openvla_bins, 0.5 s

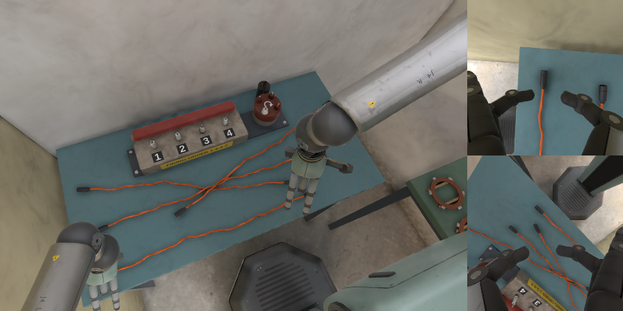R 196 51 753, 16 41 90, -33 88 -34, 38, tips 0 -32 130, 23 103 129, 0 23 131, -23 103 129. L -371 324 774, -37 51 78, -38 -85 37, 37, tips 0 32 129, 23 -101 130, 0 -23 130, -23 -101 130. Base. Camera 927, 5 -41 -91

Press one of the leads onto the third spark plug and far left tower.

150 144 172 125 118 78 56 128 132 128 128 128 128 128 128 128 128 128 128 125 132 133 128 128 128 57 128 125 128 128 128 128 128 128 128 128 128 128 128 128 128
